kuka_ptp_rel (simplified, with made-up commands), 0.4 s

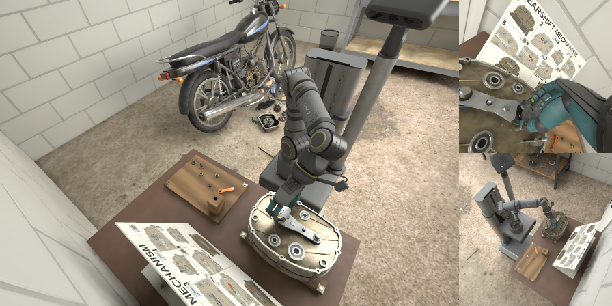R joints -64 -19 -27 110 -44 71 71, 402 107 147, 3 0 -100, 91 -41 2, 38, tips 13 13 104, 18 65 105, 3 62 105. Torso joints 352. Base. Camera 700 189 695, -52 -44 -73, -60 79 -6

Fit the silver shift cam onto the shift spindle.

PTP_REL {A1 0.23, A2 -0.56, A3 0.03, A4 1.39, A5 -0.32, A6 -1.18, A7 0.07}
GRIP(23.8)
